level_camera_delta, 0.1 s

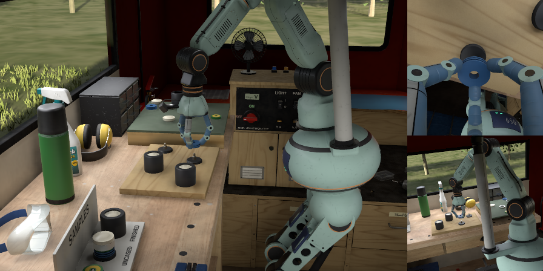R -33 519 1434, 0 100 1, 27 -1 96, 37, tips 0 -27 147, 22 13 146, -23 13 146. Base. Camera 609, 0 33 94, 100 0 0

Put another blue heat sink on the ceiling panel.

R501503500500500500485t500509497i490494496m510493495 B500500500
